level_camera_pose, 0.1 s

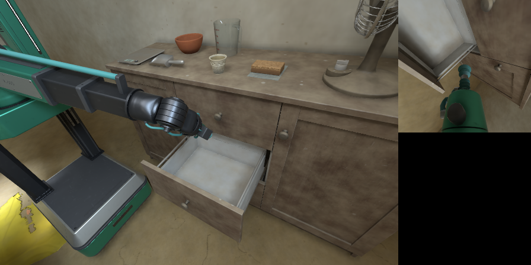R -12 399 457, 42 79 45, 58 -61 54, 40. Camera 773, -7 64 76, 99 11 0
R497600364542579545558439554040

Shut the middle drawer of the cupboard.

R489609357543575551555434550040
